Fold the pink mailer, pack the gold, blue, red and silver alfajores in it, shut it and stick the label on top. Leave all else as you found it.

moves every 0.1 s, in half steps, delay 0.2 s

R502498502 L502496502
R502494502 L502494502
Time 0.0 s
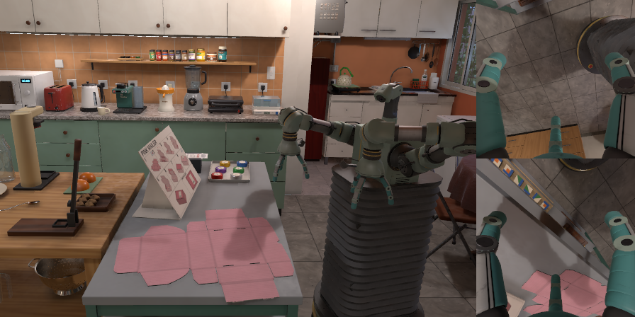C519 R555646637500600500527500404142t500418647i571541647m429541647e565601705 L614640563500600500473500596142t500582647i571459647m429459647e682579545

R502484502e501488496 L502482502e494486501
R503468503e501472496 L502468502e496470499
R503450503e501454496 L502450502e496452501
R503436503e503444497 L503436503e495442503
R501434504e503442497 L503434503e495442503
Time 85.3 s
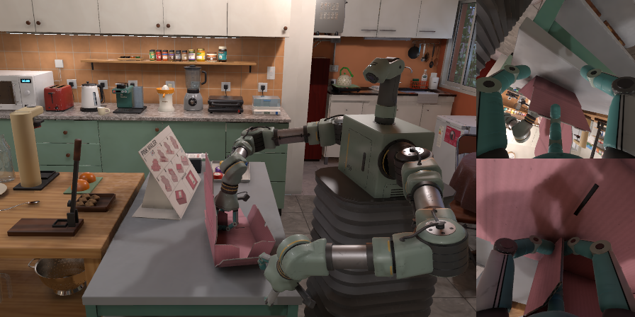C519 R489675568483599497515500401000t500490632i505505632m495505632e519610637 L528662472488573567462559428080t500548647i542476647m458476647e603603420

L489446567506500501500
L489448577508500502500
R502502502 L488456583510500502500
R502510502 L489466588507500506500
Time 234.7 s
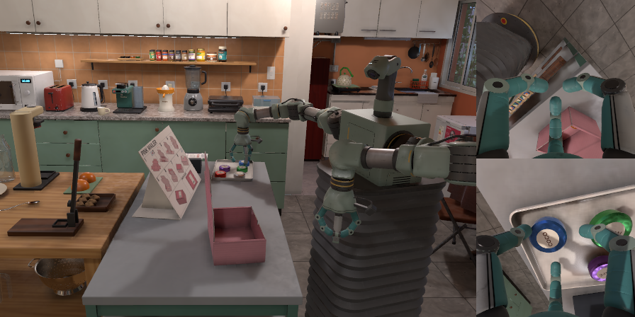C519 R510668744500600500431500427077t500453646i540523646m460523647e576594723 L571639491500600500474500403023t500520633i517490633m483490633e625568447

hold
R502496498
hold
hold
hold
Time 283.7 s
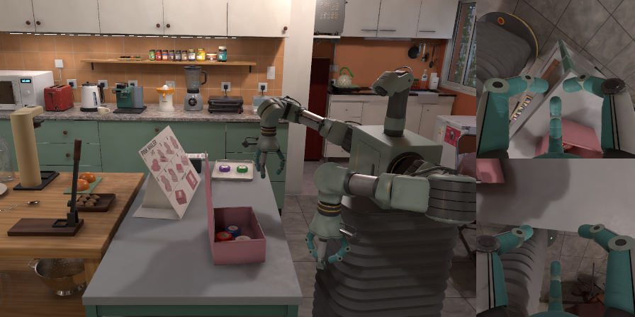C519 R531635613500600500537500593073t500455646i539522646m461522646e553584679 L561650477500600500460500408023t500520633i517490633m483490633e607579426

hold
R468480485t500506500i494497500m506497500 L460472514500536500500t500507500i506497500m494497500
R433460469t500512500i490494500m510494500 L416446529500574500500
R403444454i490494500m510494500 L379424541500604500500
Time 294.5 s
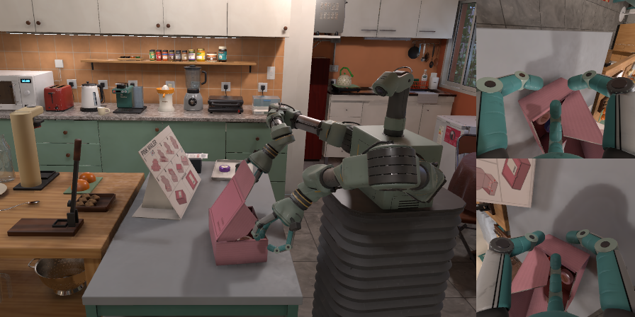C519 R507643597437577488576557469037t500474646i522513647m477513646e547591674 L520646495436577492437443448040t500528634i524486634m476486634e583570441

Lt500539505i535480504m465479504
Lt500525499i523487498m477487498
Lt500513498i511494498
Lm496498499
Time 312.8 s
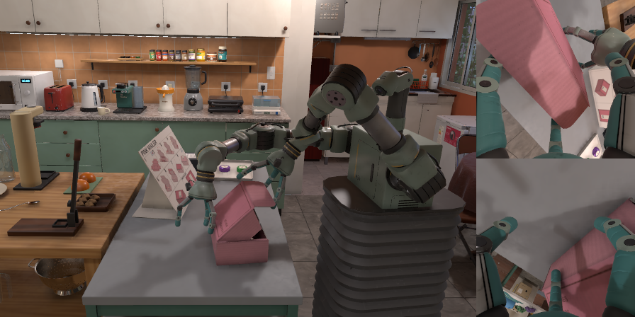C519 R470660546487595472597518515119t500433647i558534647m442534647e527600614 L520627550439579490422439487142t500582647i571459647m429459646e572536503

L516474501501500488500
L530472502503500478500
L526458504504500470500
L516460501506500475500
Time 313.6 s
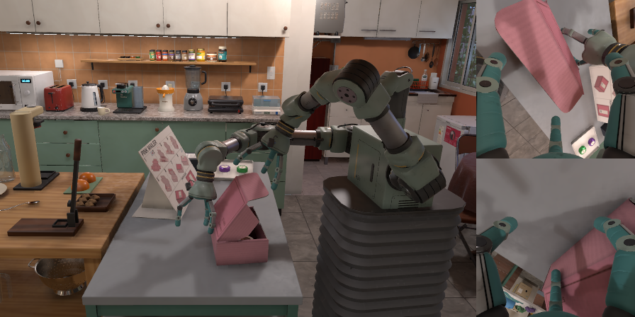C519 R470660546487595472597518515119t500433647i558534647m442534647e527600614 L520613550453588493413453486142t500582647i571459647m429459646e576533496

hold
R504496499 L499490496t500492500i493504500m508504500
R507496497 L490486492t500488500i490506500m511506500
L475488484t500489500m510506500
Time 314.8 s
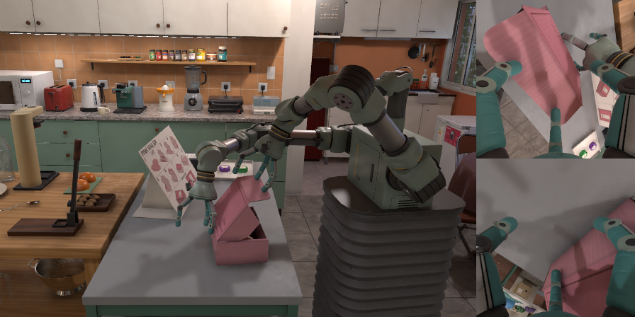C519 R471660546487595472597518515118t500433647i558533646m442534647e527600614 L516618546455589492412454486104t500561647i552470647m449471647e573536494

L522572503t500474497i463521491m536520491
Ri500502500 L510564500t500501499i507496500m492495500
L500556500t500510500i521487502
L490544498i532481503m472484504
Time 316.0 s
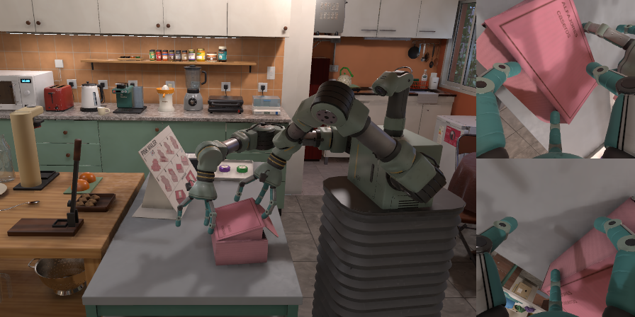C519 R471660546487595472597517516118t500433647i558534647m442533647e527600614 L515640546456589493412455486105t500556647i551469646m444467646e563546497

Rm499501499 Lm506505501
Li501500500m506505501
Li501499500m506504501
Ri500499500 Li502498500m502500500
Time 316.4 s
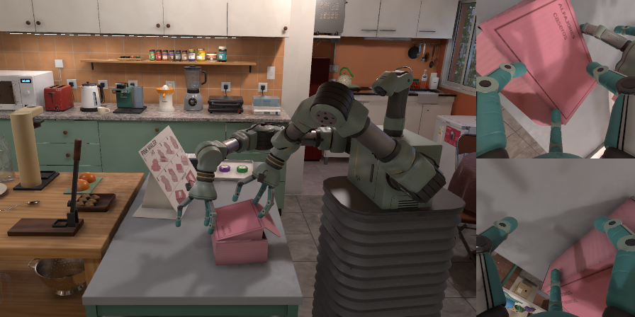C519 R471660546488595472597517516118t500433647i558534647m442533647e527600614 L514640546455589493412455486098t500557647i547473647m448471646e563547497

R503496503m499502500 L508494502t500510500i509494500m492494500
R503496503502502500500 L518486502500502502500t500515500i516490500m484490500
L530484502t500522500i522487499m479487500
R503496503 L542488503t500515500i518489498m483490499
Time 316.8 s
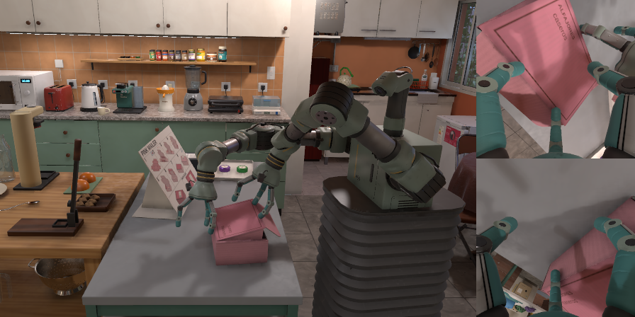C519 R471660546488595472597517515119t500433647i558534647m441533646e527600614 L514640546455589493412455486105t500562647i552471647m447470647e563547497

Rm501501500 L552500505i509495499m492495499
L558512508500500502500t500505499i502499500e503492515
L559524509499500504500t500503499e497498524
L557534510499500506500t500501500e490506528
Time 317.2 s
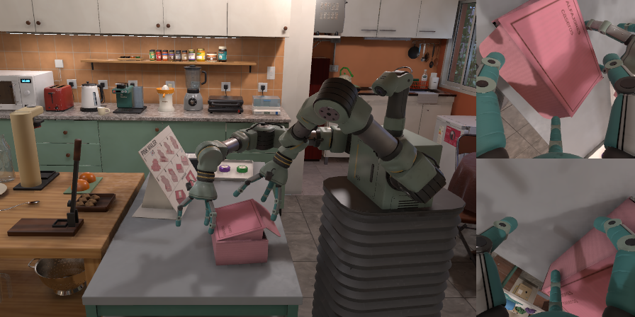C519 R471660546487595473597517515119t500433647i558533647m441534646e527600614 L521639547454589493412454487142t500580647i572458646m428459646e565544497

L550542507e483516529
L540548507i499500500
L526548502
Rm501500500 L516546501
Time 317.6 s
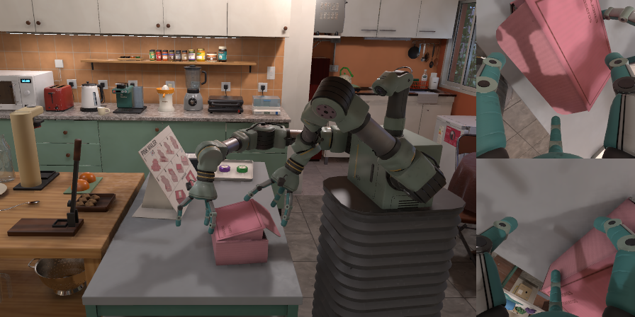C519 R471660546487595473597517515119t500433647i558533647m441534646e527600614 L530645548452587492413452487142t500582647i572459646m429459646e564544502

L506538499
L498530500
L490520498
L480510496501500496500
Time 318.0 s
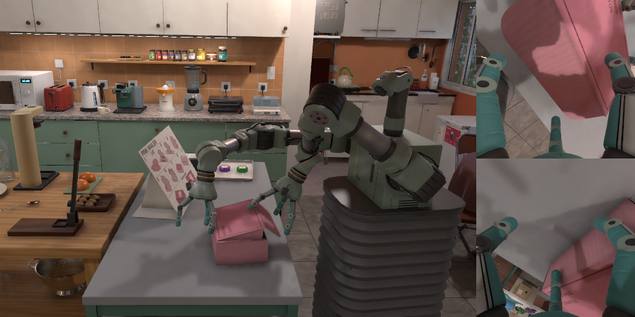C519 R471660546487595473597517515118t500433647i558533647m442534646e527600614 L532653549452588492413452487142t500582647i571459646m429459646e560549505

L472500496e496508483
L469492493e499502484
L466484495
L462478494501500496500
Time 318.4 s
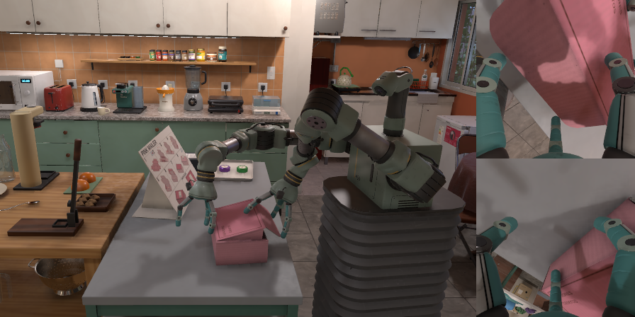C519 R471660546487595472597517515118t500433647i558533647m442534646e527600614 L528655548454588493413453487142t500582647i571459646m429459646e558552504

L459476493502500490500
L457478493504500482500
Ri500501500 L457480493505500479500i500501501m501502501
L459484493505500477500
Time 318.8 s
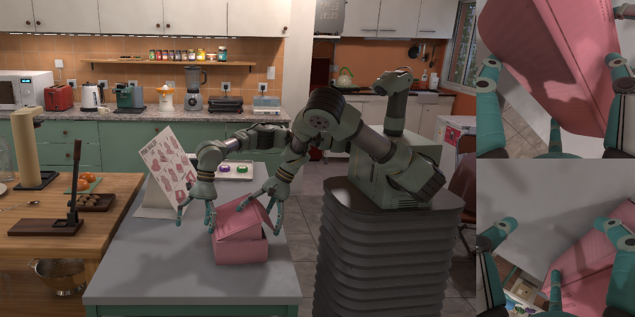C519 R471660546487595472597517515118t500433647i558533647m442534646e527600614 L523652547456589493412455487142t500582647i571458646m428458646e559551501

L462488494505500479500i500502501
L466494495504500482500
L474496496i500503500m501503501
Rm500500501 L486498499501500494500
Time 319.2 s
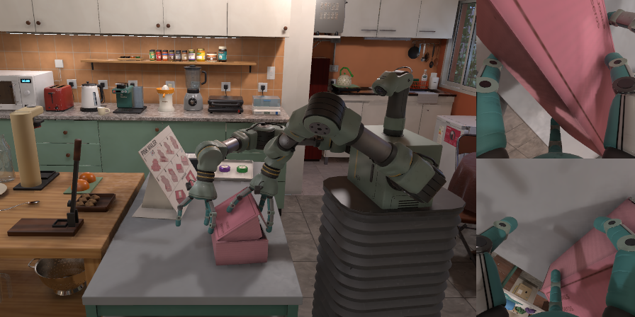C519 R471660546487595473597517515118t500433647i558533647m442533646e527600614 L515650546469595496406469486142t500582647i571458647m428458646e558553496

L496498499m502503501
Lm502503501
Ri499501500 Li499502501m501503501
Rm500501500 Lm501503501
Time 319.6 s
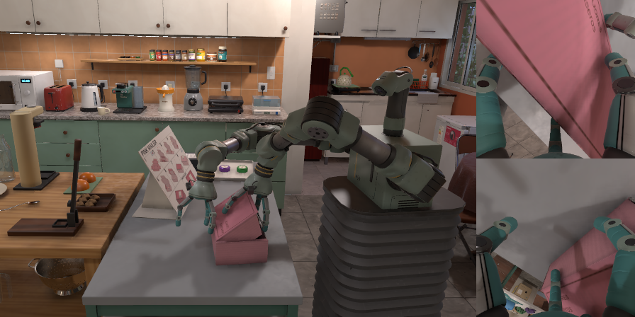C519 R471660546488595473597517515118t500433647i558533647m442533647e527600614 L512650546473596496405473486142t500582647i571459646m429458647e557556495

Lt500496500i499501501m504504501
R504498499500502502500i499502500m500501499 L500500500499500494500t500488500i499500500m510507500
L500502500501500488500
Rm500502499 L500502498501500488500m510507500
L504504499t500504500m511508500
L506504499m511509501
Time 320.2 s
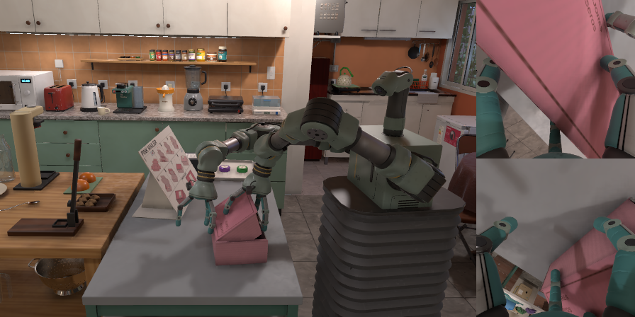C519 R471660546487595472597518514118t500433647i558533647m442533647e527600614 L512650546477597497404476486139t500575646i571459647m436461646e556556495

L506504499m511509501
Ri500502500 L506502499t500490502i491505503m507507502
L509500498500498500500
L511500498500498502500i491505503m505505502
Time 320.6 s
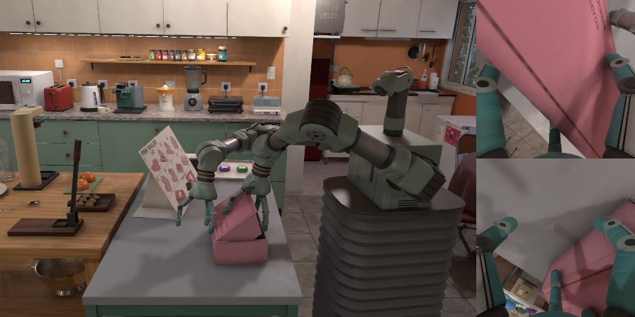C519 R471660546487595472597518514118t500433647i558534647m442533647e527600614 L513650546478598497403478486136t500581646i570459647m445465646e556557495

Ri500500499 L513500499t500490502
Ri501499500m500499500 L512500501m505505501
L512500501500500500500
L514498501
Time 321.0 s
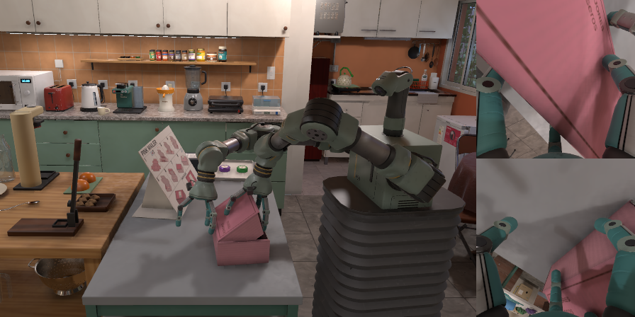C519 R471660546487595472597518514119t500433647i557535646m442534646e527600614 L513651546477597496404477486125t500577646i561464650m447467647e556556495

Ri500499500 L518498502
L522498503500500500500e503494505
L524498503
L526500504502500492500
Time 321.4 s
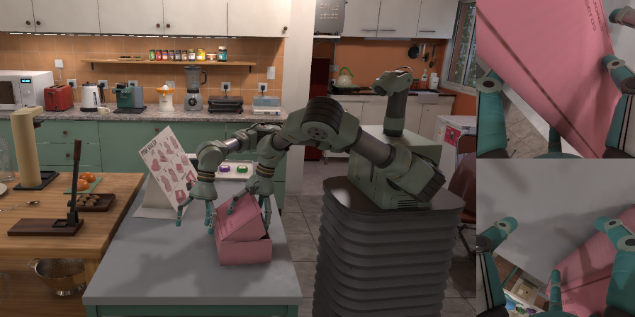C519 R471660546487595472597518514119t500433647i559534647m442534646e527600615 L515651546476597496404476486123t500577646i561464650m447467647e557556495

L528502504504500480500
L522506503506500475500
L514510501504500470500
R502498500 L508514500505500468500
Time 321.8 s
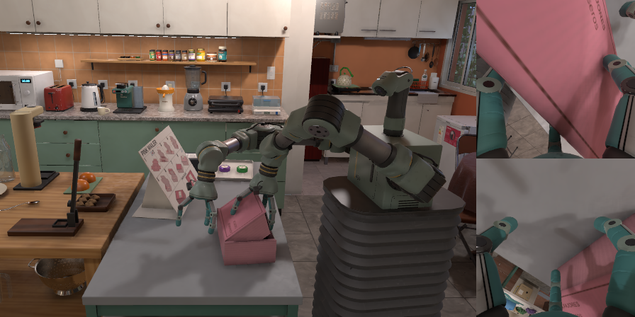C519 R471660546487595472597518514118t500433647i558534647m442534646e527600615 L519650547480598497403480486125t500579645i561464650m448467647e558555495

L506516501505500468500
L502516500505500477500t500488502i497502499m504506500
L502520498t500488502i496503500m505507500
L502520498t500487502i494504500m506509500
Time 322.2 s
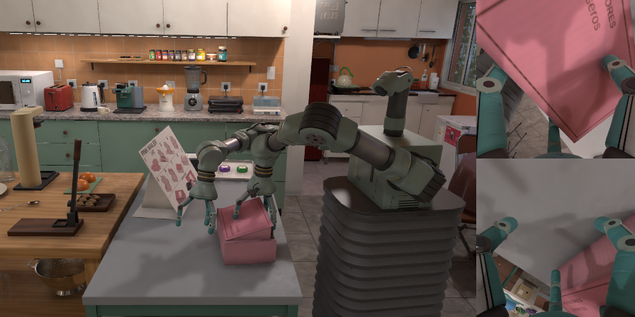C519 R471660546487595472597518514118t500433647i558534647m442534646e527600614 L521652547494600499401493486122t500577646i560464650m449466647e555559494

L502514498t500485503i493505500m508511500
L502490498t500483503i492507500m510512500
L502468498t500481503i491507501m511513500
L500464500t500479502i491508500m512513499
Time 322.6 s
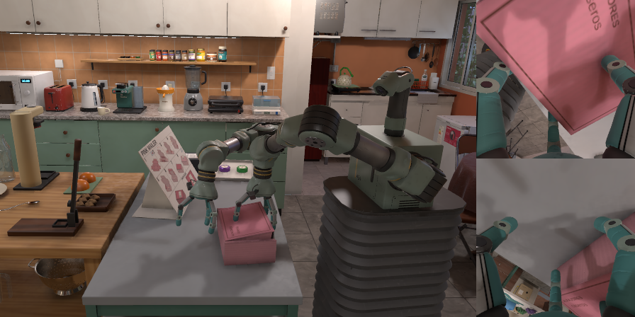C519 R471660546486595472597518514118t500433647i558534647m442534646e527600614 L521653547496600500401496486118t500576645i556465649m451466647e554561493

Lt500482501i490508500m513512498
Lt500487499i489507498m512509497
Lt500488499i488507498m512508497
Lt500505499i506497498m484491501
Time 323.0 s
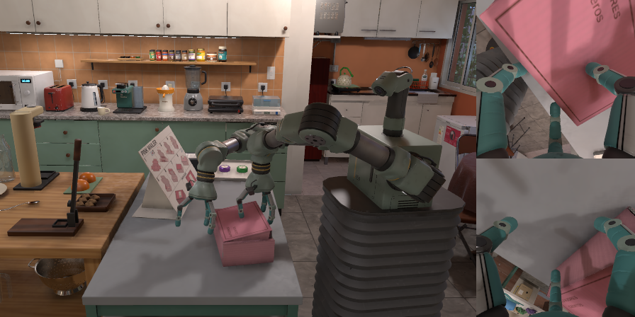C519 R471660546487595472597518514118t500433647i558534647m442534646e527600614 L521649547499600500401499486082t500554647i545474649m464479646e555559493

L502498498i510495498m477488501
Li513493499m476487501
L502498500i505497499m492495499
Lm501500500
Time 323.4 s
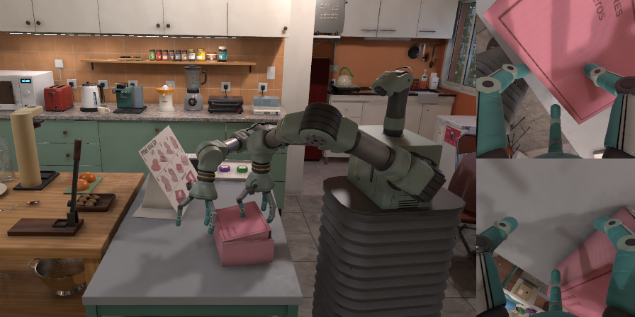C519 R471660546487595472597518514118t500433647i558534647m442534646e527600615 L521648547500600500401500486087t500553647i544474647m458475647e555559493

L504496501m503502500
hold
hold
R502498500498500498500 L502498498
hold
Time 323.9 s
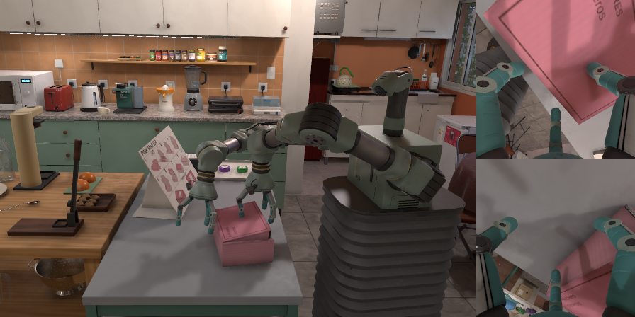C519 R471660546487595472597518514118t500433647i558534647m442534646e527600615 L521648547500600500401500486098t500557646i549471646m450471646e555559493

hold
hold
hold
hold
R504496501
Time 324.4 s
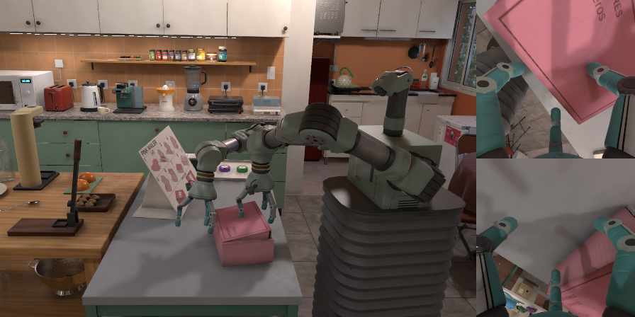C519 R471660546488595472598517514118t500433647i558534647m442534646e527600614 L521648547500600500401500486098t500557646i549471646m450471646e555559493

R503498503
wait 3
L504480499497494512500
L500464498496488526500
L485462495494488536500
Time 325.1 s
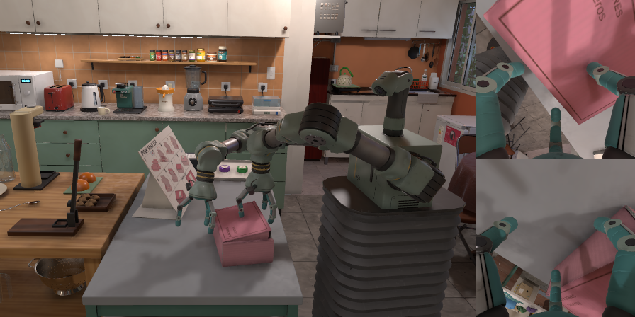C519 R471660546488595472598517514118t500433647i558534647m442534646e527600615 L521648547500600500401500485098t500557646i549471646m450471646e555559493

L471476492494494536500
L469500493494498527500
L477520495
L488530497498500508500
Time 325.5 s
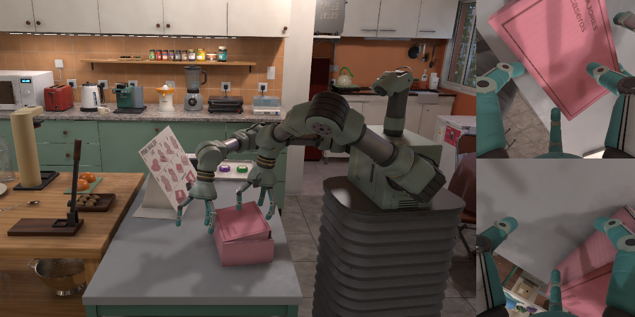C519 R471660546488595472598517514118t500433647i558534647m442534646e527600615 L518644546484599497403483480098t500557646i549471646m450472646e559552494

L498532498
L502522498
hold
hold
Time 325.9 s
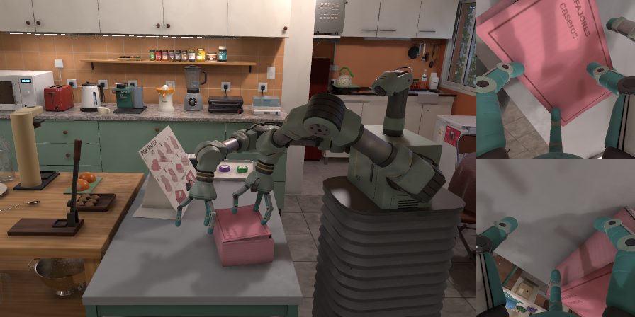C519 R470660546488595472598517514118t500433647i558534647m442534646e527600614 L515648545477597495405476481098t500557646i549471646m450472646e558554495

R504496501
Lm501500500
hold
L504504501i500500501
L504510499m501499501
L504518499
L502518498
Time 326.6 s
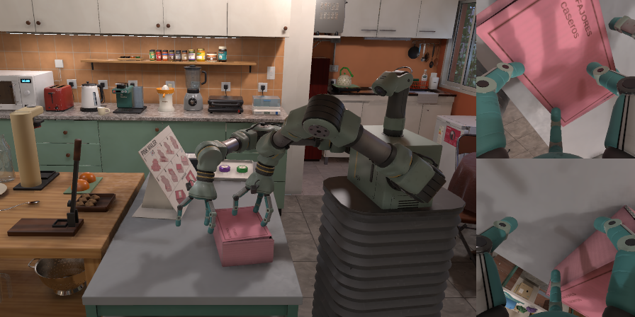C519 R471660546488595472598517514118t500433647i558534647m442534646e527600615 L515649545477597495405476481098t500557646i549471646m450472646e558554495

L502516500
hold
L502506500m500500499
hold
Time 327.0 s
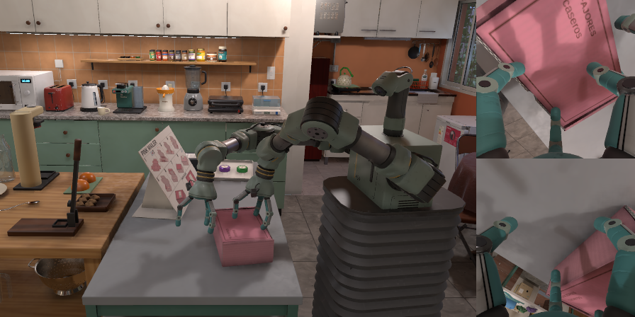C519 R471660546488595472598517514118t500433647i558534647m442534646e527600615 L515652545477597495405476481098t500557646i549472647m451471647e557556496

hold
Li500499500
hold
Lm500499501
